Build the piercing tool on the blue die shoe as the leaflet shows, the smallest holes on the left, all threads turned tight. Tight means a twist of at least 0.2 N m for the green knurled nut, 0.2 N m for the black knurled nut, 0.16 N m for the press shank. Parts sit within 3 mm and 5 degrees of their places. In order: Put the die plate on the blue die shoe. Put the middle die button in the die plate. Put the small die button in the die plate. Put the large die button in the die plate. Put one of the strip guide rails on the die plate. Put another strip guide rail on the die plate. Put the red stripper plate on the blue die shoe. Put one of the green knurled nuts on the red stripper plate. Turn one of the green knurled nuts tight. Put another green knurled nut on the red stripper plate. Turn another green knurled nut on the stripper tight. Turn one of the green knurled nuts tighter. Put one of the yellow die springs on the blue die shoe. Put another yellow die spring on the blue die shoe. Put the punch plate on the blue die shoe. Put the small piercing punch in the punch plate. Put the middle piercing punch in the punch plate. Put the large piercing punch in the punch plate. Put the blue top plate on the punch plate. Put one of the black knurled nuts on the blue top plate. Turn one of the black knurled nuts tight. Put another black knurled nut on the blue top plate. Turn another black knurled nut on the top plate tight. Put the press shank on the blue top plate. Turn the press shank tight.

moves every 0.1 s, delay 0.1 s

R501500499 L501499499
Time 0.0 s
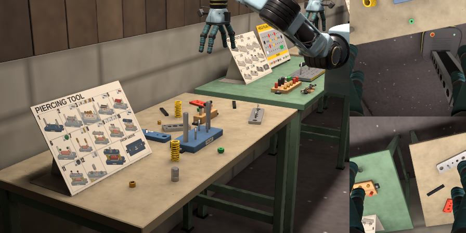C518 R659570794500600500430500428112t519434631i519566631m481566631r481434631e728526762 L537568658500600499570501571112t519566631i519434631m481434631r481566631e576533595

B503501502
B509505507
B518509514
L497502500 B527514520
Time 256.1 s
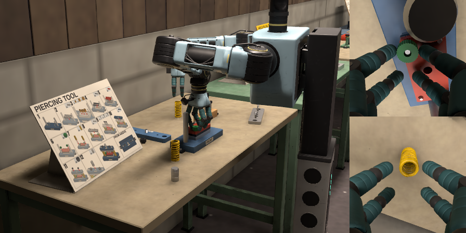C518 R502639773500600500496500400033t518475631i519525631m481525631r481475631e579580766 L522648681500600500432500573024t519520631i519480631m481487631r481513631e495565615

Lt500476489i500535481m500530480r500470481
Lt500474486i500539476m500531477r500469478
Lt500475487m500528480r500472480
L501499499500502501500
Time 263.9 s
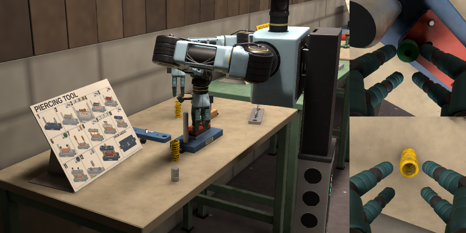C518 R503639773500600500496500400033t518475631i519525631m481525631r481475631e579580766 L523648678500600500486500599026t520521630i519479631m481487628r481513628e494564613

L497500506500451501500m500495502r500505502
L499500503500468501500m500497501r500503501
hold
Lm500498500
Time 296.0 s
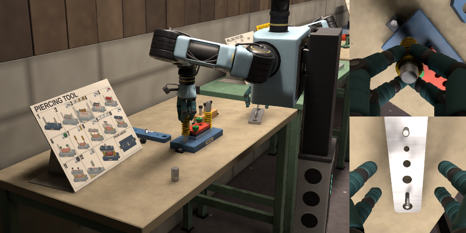C518 R594652769500600500597500474070t519457631i519543631m481543631r481457631e658564745 L509639671498600499478500598003t521509628i519490629m481497627r481503628e493558601

L500517499t498503500i500500499m500494501r500506500
L500509499t498511502i500490502m500483504r500517503
Lt498512502i500489502m500481504r500519504
L500501499500500500500t498511503i500489502m500482504r500520505
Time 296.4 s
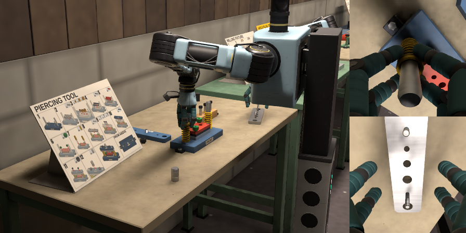C518 R594652769500600500597500474070t519457631i519543631m481543631r481457631e658564745 L509644671497600500478500598015t520516630i519485630m481488629r481510628e492561602

Lt499504501i500495501m500493501r500512502
Lt499500500r500503500
Lm500501500r500498500
Lt500499500i500501500m500501500
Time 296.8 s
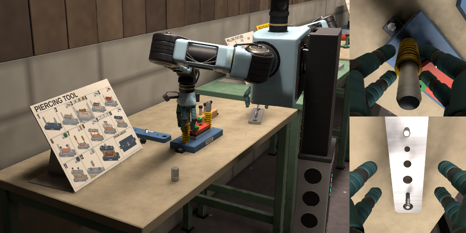C518 R594653769500600500597500474070t519457631i519543631m481543631r481457631e658564745 L509644671497600499478500598027t518522631i519478631m481478631r481524631e492561603

R500500498 L500498499
R500503499 L500491499
R500507498 L499480499t500504500i500496500m500496500r500503500
R501514498501499500500 L492463498
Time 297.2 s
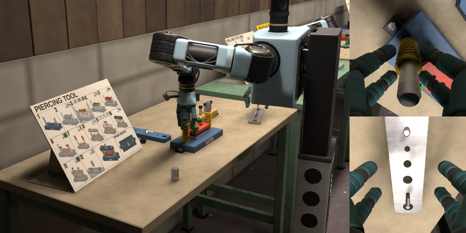C518 R594653769500600500597500474070t519457631i519543631m481543631r481457631e658564745 L509643671498600499478500598026t519521631i519479631m481478631r481522631e492561602

R501521498 L482451497m500497500
R500525498e491507511 L463453496500500499500
R500526498t500505500i500494500m500494500r500506500 L445466495500500498500
R500522498t500511500i500488500m500488500r500512500 L435494495
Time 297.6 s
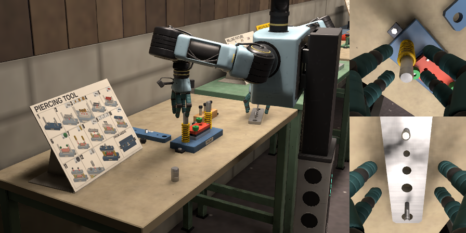C518 R594660769500600500597500475070t519457631i519543631m481543631r481457631e656564748 L502629671498600500478500598034t518525631i519475631m481475631r481525631e493556598

R500516499t500511500 L435520494500500498500
R500509499 L449533494
Rt500506499i500489498m500490498r500511498 L467534495
Rt500517496i500473493m500473493r500527493 L483523496
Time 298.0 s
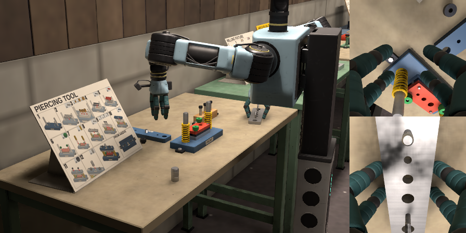C518 R594665769500600500597500475053t519466631i519535631m481535631r481466631e654566750 L482634669501600499478501598034t518525631i519475631m481475631r481525631e492560596

Rt500527491i500459484m500459484r500541484
Ri500459484r500541484
hold
hold
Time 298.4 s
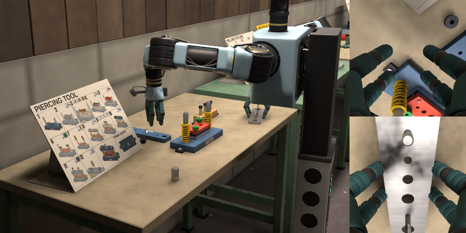C518 R594665769500600500597500475049t519468630i519533631m481533631r481467631e654566750 L479638669500600499478501598034t518525631i519475631m481475631r481525631e491563597

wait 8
L501499500
hold
hold
hold
R501497499
R501491499
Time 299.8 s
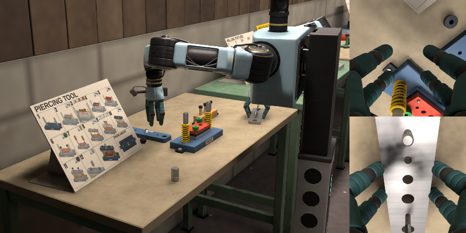C518 R594665769500600500597500475049t519468630i519533631m481533631r481467631e654566750 L479638669500600499478501598034t518525631i519475631m481475631r481525631e491563597

R500479498500499500500
R497466497500497500500
R492453494500494500500e511496487
R486442491501490500500e510497488 L501500496501500500500
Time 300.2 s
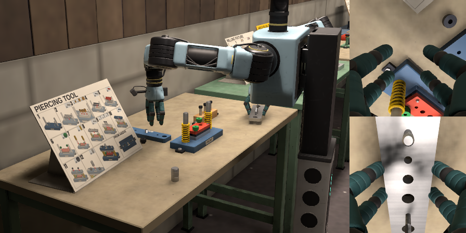C518 R593659769500600500597500477049t519468630i519533631m481533631r481467631e655565749 L480638670500600499478501598034t518525631i519475631m481475631r481525631e491563597

R479439489501485500500e505500494
R475440487500481500500e500501501
R472443485500478500500e494505508 L501500499
R470445483500476500500
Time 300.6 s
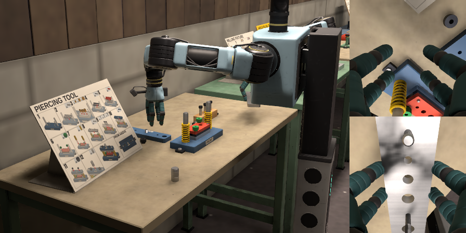C518 R587642766500600500600500493049t519468630i519533631m481533631r481468631e658564746 L480638669500600500478500598034t518525631i519475631m481475631r481525631e491563596

R470444482500475500500
R470445481500475500500
R471450480500475500500
R471458480500474500500
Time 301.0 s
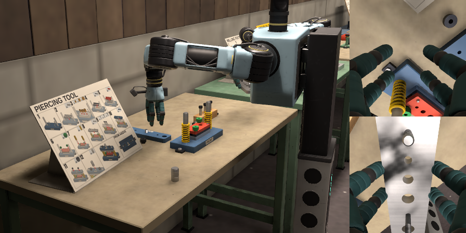C518 R577625761500600500598500520049t519468630i519533631m481533631r481468631e654566750 L480638669500600500478500598034t518525631i519475631m481475631r481525631e491563596

R472469480500474500500
R472479480500474501500
R472488479500475501500
R473492478500475500500
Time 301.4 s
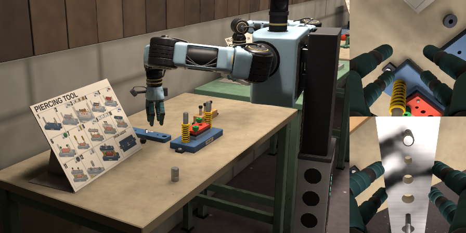C518 R568617755500600501588500547049t519468630i519533631m481533631r481468631e645567758 L480638670500600500478500598034t518525631i519475631m481475631r481525631e491563596

R474496477500475500500
R475496477500475500500
R476497476499475501500
R476496476499475501500
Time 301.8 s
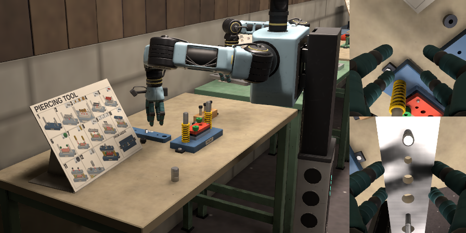C518 R559616749500600501572499569049t519468630i519533631m481533631r481468631e634569764 L480638669500600500478500598034t518525631i519475631m481475631r481525631e491563596

R477496475499475501500
R477496475500476500500
R478496475500476500500
R478496475500476500500
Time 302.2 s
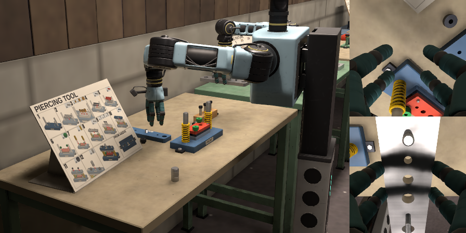C518 R551617741500600500550500587049t519468630i519533631m481533631r481468631e623570769 L480638669500600500478500598034t518525631i519475631m481475631r481525631e491563596

R479495474500475501500
R480495473500475501500
R481495472500475501500e462501503
R481496472500475500500
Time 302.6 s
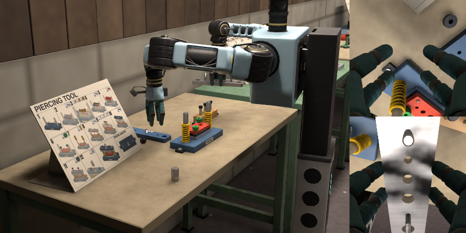C518 R544617734500600500524500597049t519468630i519533631m481533631r481468631e611572771 L480639669500600500478500598034t518525631i519475631m481475631r481525631e491563596

R482496472500475500500
R482496471500475500500
R483495471500475501500
R483495470500475501500
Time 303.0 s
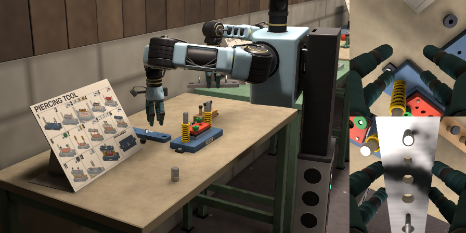C518 R538617726501600500500500600049t519468630i519533631m481533631r481468631e599573771 L480639669500600500478500598034t518525631i519475631m481475631r481525631e491563596

R484495470500476501500
R484496469500476501500
R485496469500475500500
R485496468500475500500
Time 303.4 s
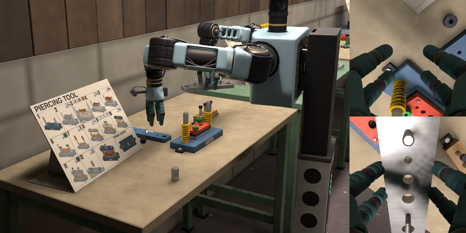C518 R532617717500600500473500596049t519468630i519533631m481533631r481468631e587574769 L480638669500600500478500598034t518525631i519475631m481475631r481525631e491563596

R486495468500475500500
R487495467499475501500
R488496467499475501500
R488496467500475501500
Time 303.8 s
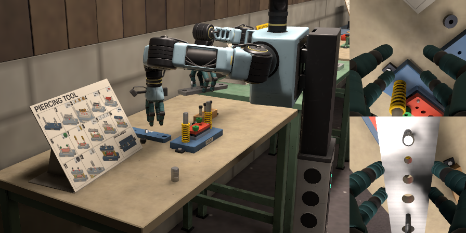C518 R527616706500600500444500583049t519468630i519533631m481533631r481468631e576575765 L479639669500600500478500598034t518525631i519475631m481475631r481525631e491563596

R489496467500476500500
R489496467500477500500
R491498470500479500500
R493501475500483501500
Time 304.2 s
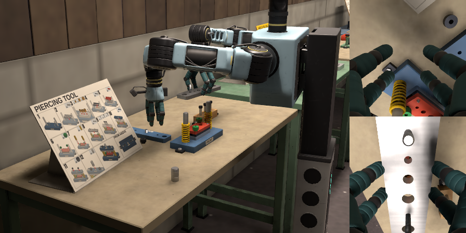C518 R523617697500600500426500567049t519468630i519533631m481533631r481468631e565575759 L479639669500600500478500598034t518525631i519475631m481475631r481525631e491563596

R496509482500488501500
R499516488499492501500
R500517494
R501514497
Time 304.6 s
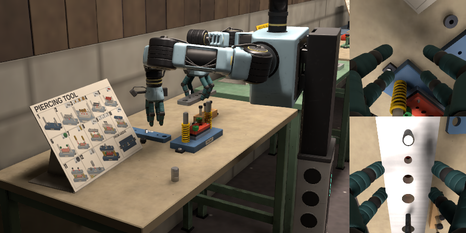C518 R521621690500600500416500554049t519468630i519533631m481533631r481468631e560577755 L479639669500600500478500598034t518525631i519475631m481475631r481525631e491563596

R502507499500500500500
R502502499
hold
hold
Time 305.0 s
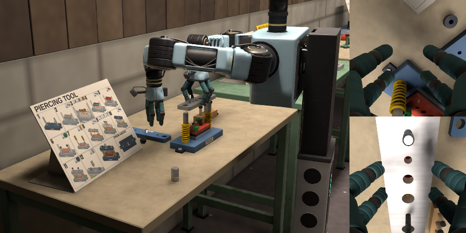C518 R521625690500600500415500553049t519468630i519533631m481533631r481468631e560579755 L479639669500600500478500598034t518525631i519475631m481475631r481525631e491563596

hold
Rt500525493i500459483m500460484
hold
hold
hold
R502495500
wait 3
R501500499
R502503499
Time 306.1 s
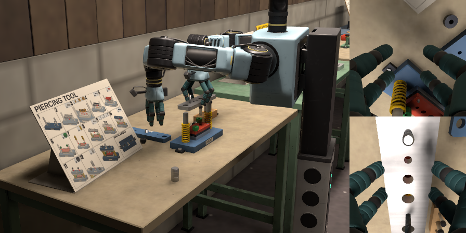C518 R521625690500600500415500553049t519468630i519533631m481533631r481467631e561579755 L479639669500600500478500598034t518525631i519475631m481475631r481525631e491563596

R502506499500499500500
R502506499e501501501
R501505500
R501504500
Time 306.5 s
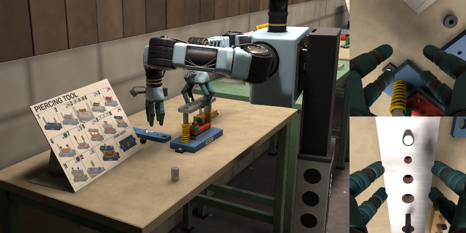C518 R521627690500600500415500553049t519468630i519533631m481533631r481468631e561580755 L479639669500600500478500598034t518525631i519475631m481475631r481525631e491563596

R501503499
R502502499
R502500499
hold
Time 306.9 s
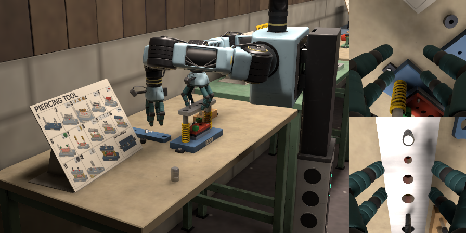C518 R521630690500600500415500553049t519468630i519533631m481533631r481467631e561580755 L479639669500600500478500598034t518525631i519475631m481475631r481525631e491563596

hold
hold
R501500499
R501505499
R501512499
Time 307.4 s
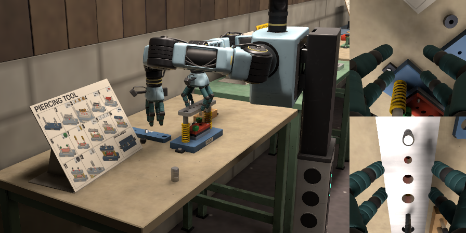C518 R521631690500600500415500553049t519468630i519533631m481533631r481467631e561581755 L479639669500600500478500598034t518525631i519475631m481475631r481525631e491563596

R501521499t500519496i500468490m500469490r500531490
R502521499t500506499i500489498m500489498r500511498
R502516500t500499500i500501500m500501500r500499500
R501507499t500497500i500503500m500503500r500497500 L501499499
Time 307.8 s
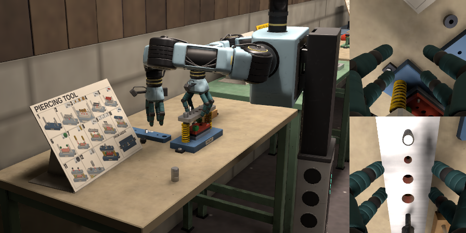C518 R521637690500600500415500553050t519467631i519534631m481533631r481467631e562584755 L480639669500600500478500598034t518525631i519475631m481475631r481525631e491563596

Rt500496500i500505500m500505500r500496500
Rt500493500i500507500m500507500r500493500
R501501500m500506500r500494500
Ri500503500m500503500
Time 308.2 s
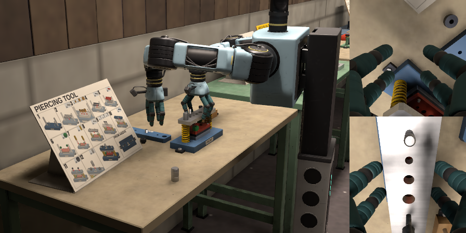C518 R521639690500600500415500553060t519462631i519539631m481539631r481462631e562585755 L480638669500600500478500598034t518525631i519475631m481475631r481525631e491563596

Rr500499500
Ri500499500
R501498500t500507500i500494500m500494500r500506500 L501498499
R501491500t500513500i500488500m500488500r500512500 L500491498
R502482503t500512500i500488500m500488500r500512500 L499484495
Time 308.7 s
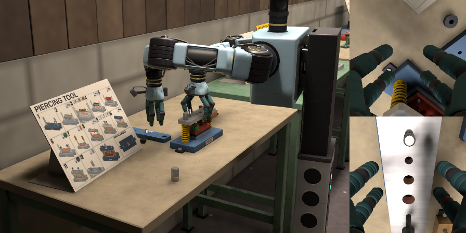C518 R521639690500600500415500553064t519460631i519540631m481540631r481460631e562585755 L480638669500600500478500598034t518525631i519475631m481475631r481525631e491563596

R504468513t500512500i500488500m500488500r500512500 L494480484
R507458526t500505500i500492499m500492499r500508499 L489482471e502490475
R512461544t500507499i500489498m500489498r500511498 L484492458e503494465
R516471559t500507498i500488497m500488497r500512497 L481503452
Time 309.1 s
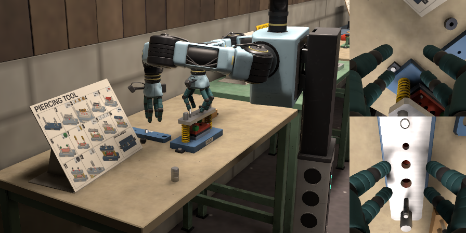C518 R522631694500600500415500553038t519474631i519528631m481528631r481473631e564581757 L478633665500600500478500598034t518525631i519475631m481475631r481525631e492561592

R519483570t500504501i500496501m500496501r500504501 L484514459
R520492575t500501501i500500501m500500501r500500501 L489519471
R520497578t500509498i500486496m500486496r500514496 L495516485
R521499579t500501500i500500501m500500501r500500501 L498509493
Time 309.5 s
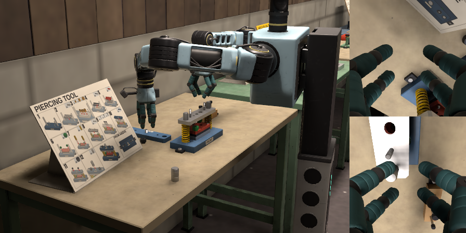C518 R527624714499600499415500553026t519478631i519521631m481521630r481480630e582577767 L472636652500600500478500598034t518525631i519475631m481475631r481525631e493561581

R521500579t500507498i500489497m500490497r500510497
R521500579t500496501i500506502m500506502r500493502
R521500578502501500500
R521500578r500493502
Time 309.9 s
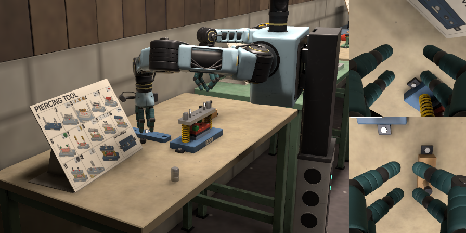C518 R533624739500600499415500553013t519484630i519513629m481514629r481487629e603575771 L471638650500600500478500598034t518525631i519475631m481475631r481525631e493562580

R521501577
R520505574
R517517562
R513529548
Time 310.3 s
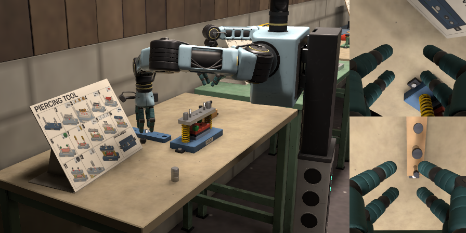C518 R539624760499600499415500553023t519480631i519519631m481519631r481480631e616573770 L471638650500600500478500598034t518525631i519475631m481475631r481525631e493562580

R509533529
R505530515501500500500
R503521505
hold
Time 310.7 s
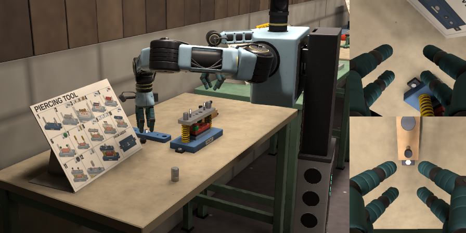C518 R543633775500600499415500553024t519480631i519520631m481520631r481480631e619573770 L471638651500600500478500598034t518525631i519475631m481475631r481525631e493562580

hold
hold
hold
hold
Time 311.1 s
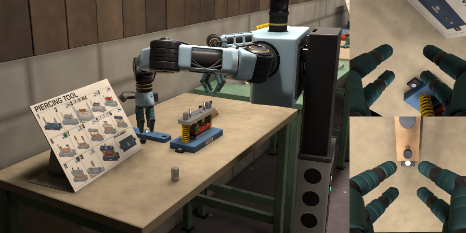C518 R543636776500600500415500553024t519480631i519520631m481520631r481480631e619574770 L471638650500600500478500598034t518525631i519475631m481475631r481525631e493562580

hold
hold
R500499498
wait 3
R500502499
R501506499
R501514499
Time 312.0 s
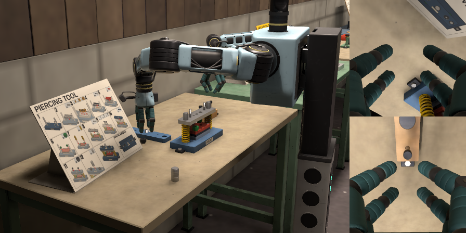C518 R543636776500600500415500553024t519480631i519520631m481520631r481480631e619574770 L471638650500600500478500598034t518525631i519475631m481475631r481525631e493562580

R501520499
R500525499
R500526499
R500521499500500500500
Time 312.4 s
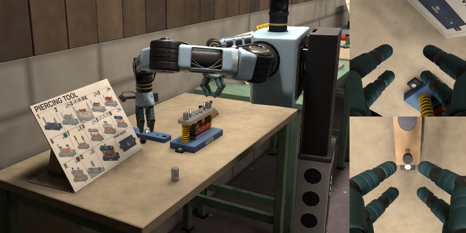C518 R543642776500600500415500553024t519480631i519520631m481520631r481480631e618575770 L471638650500600500478500598034t518525631i519475631m481475631r481525631e493562580

R501515499t500504500i500496500m500496500r500505500
R501508499
R501504499t500504500i500495500m500496500r500505500
Rt500504500i500495500m500496500r500505500
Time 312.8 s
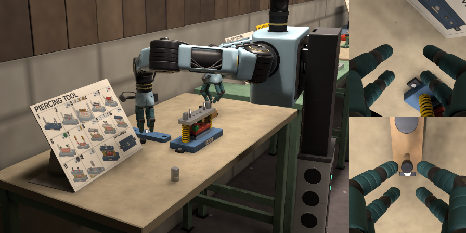C518 R542648776500600500415500553019t519482631i519517631m481517631r481483631e617576770 L471638651500600500478500598034t518525631i519475631m481475631r481525631e493562580

Rt500504500i500496500m500496500r500505500
Rt500504500i500495500m500496500r500505500
Rt500499500i500501500m500496500r500505500
Rm500496500r500505500
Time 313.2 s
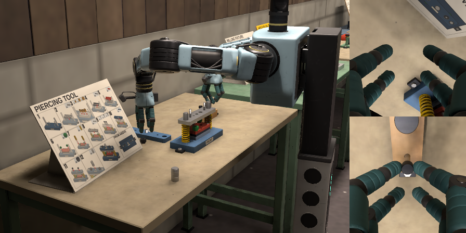C518 R542649776500600500415500553011t519486631i519513631m481513631r481489631e617576770 L471638650500600500478500598034t518525631i519475631m481475631r481525631e493562580

Rm500496500r500505500
Rm500496500r500504500
Rm500496500
Ri500499500m500497500r500501500
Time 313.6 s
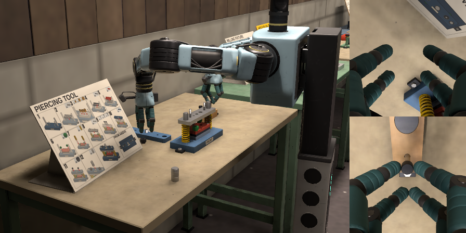C518 R543649776500600500415500553013t519485631i519515631m481509631r481494631e617576770 L471638650500600500478500598034t518525631i519475631m481475631r481525631e493562580

Rt500503499i500494498m500495498r500506497
Rt500504500i500495500m500496499r500502499
Rt500502501i500500501m500497500
Rt500501500i500496499m500495498r500506498
R501499499t500504497i500490495m500490495r500511495
R501493499t500505497i500489495m500489494r500512494
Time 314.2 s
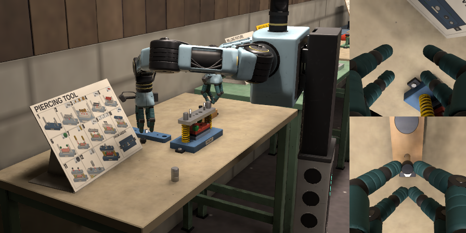C518 R543649776500600500415500553011t519486631i519513632m481507632r481494631e617576770 L471638650500600500478500598034t518525631i519475631m481475631r481525631e493562580

R501485499t500507498i500489496m500488495r500513495
R500470497i500491497m500488495
R499458493
R496447482i500490496r500512494
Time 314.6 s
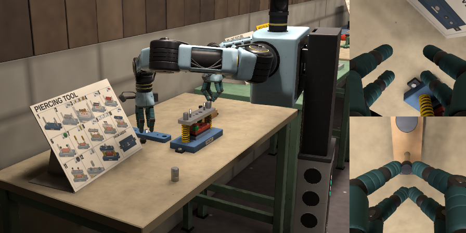C518 R543645776500600500415500553009t519487631i519512631m481507631r481495632e618575770 L471638651500600500478500598034t518525631i519475631m481475631r481525631e493562580

R493442468
R489439453
R486439441e475493504 Le500502501
R484444433
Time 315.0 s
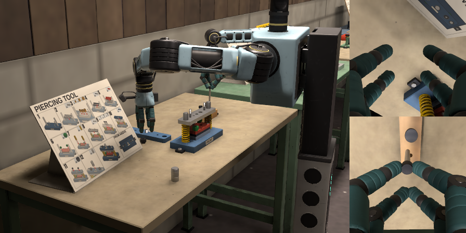C518 R541630770499600500416499554009t519487631i519512631m481507632r481495632e617573770 L471638651500600500478500598034t518525631i519475631m481475631r481525631e493562580

R483452430
R484466429
R484479429
R484490428
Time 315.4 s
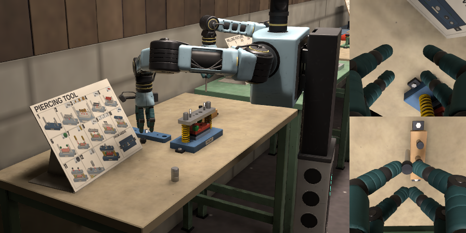C518 R535612747500600500416499554009t519487631i519512631m481507632r481495632e606571771 L471638650500600500478500598034t518525631i519475631m481475631r481525631e493563580

R483496428
R483498428e441497487 Le500501500
R483499428
R484499428
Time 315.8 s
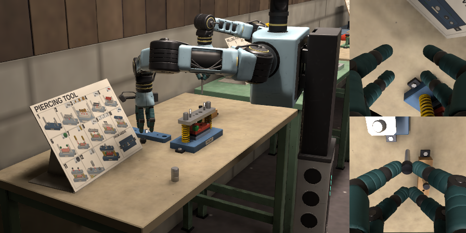C518 R529609725500600501416500554009t519487631i519512631m481507632r481495632e588571769 L471638650500600500478500598034t518525631i519475631m481475631r481525631e493563580

R484500428
R484500431
R486502435
R489510447
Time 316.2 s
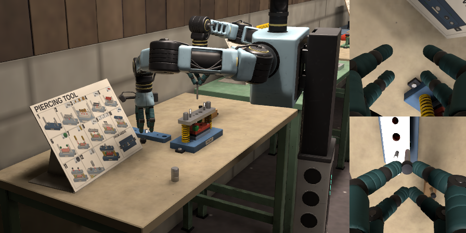C518 R523609705500600501416500554009t519487631i519512631m481507632r481495632e569570761 L471638650500600500478500598034t518525631i519475631m481475631r481525631e493563580

R493518461
R496523477
R499522489
R500515496
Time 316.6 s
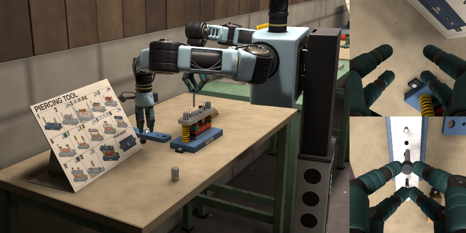C518 R519612689501600501415500553009t519487631i519512631m481507632r481495632e558571753 L471639650500600500478500598034t518525631i519475631m481475631r481525631e493563580

hold
hold
hold
hold
